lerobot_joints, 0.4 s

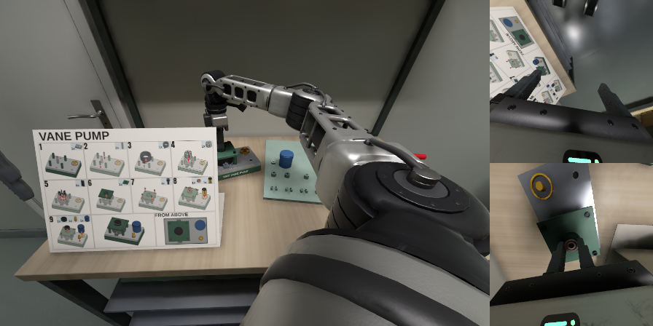R joints 88 59 -82 66 -94 96 131, 508 -454 119, 0 -1 -100, -82 57 0, 23. L joints 108 18 -76 90 -72 109 -103, 402 39 288, 0 0 -100, 0 100 0, 110. Torso joints 429. Base. Head -52 36. Camera 94 -69 438, 50 -64 -59, -79 -62 0
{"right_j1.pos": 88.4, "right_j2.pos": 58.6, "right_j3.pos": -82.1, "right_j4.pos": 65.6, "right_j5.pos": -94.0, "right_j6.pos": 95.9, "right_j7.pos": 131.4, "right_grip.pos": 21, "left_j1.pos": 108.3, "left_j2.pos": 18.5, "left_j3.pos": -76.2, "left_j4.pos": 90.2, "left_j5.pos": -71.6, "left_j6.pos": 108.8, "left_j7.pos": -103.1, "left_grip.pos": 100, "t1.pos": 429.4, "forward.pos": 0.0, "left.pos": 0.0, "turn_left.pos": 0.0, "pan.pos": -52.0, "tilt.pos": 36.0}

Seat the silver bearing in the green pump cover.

{"right_j1.pos": 88.3, "right_j2.pos": 58.6, "right_j3.pos": -82.1, "right_j4.pos": 65.5, "right_j5.pos": -94.0, "right_j6.pos": 95.8, "right_j7.pos": 131.4, "right_grip.pos": 35, "left_j1.pos": 108.3, "left_j2.pos": 18.5, "left_j3.pos": -76.2, "left_j4.pos": 90.2, "left_j5.pos": -71.6, "left_j6.pos": 108.8, "left_j7.pos": -103.1, "left_grip.pos": 100, "t1.pos": 429.4, "forward.pos": 0.0, "left.pos": 0.0, "turn_left.pos": 0.0, "pan.pos": -52.0, "tilt.pos": 36.0}
